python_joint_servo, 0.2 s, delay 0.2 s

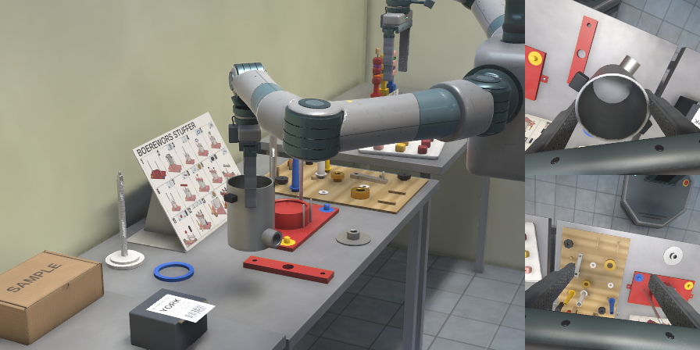R joints 125 61 -97 128 -62 98 -113, 423 -306 385, 0 0 -100, 0 100 0, 128. L joints 94 62 -89 112 -87 94 -103, 543 372 229, -1 0 -100, -47 88 0, 104. Torso joints 704. Camera -261 1982 884, 41 -85 -32, -90 -43 0
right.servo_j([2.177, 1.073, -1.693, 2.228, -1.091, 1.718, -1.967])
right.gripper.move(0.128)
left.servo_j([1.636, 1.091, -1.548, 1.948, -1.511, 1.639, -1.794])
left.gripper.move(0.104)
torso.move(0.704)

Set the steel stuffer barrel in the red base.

right.servo_j([2.178, 1.074, -1.692, 2.229, -1.090, 1.718, -1.968])
left.servo_j([1.779, 0.909, -1.495, 1.897, -1.372, 1.756, -1.582])
left.gripper.move(0.094)
